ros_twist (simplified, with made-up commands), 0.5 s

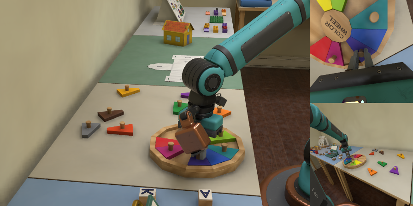R 404 440 50, 0 1 -100, -99 15 0, 16. Camera 117 1372 632, 37 -83 -41, -91 -41 0

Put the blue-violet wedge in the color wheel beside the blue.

twist: {linear: {x: 0.000, y: 0.000, z: 0.000}, angular: {x: 0.00, y: 0.00, z: 0.00}}
gripper: {position: 0.034}
